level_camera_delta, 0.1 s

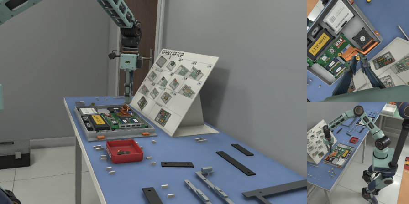R -88 255 1112, 0 100 0, 10 0 100, 14. Base. Camera 329, 2 23 97, 100 -7 0

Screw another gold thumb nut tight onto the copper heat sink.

R500514500500501500486 B500500500
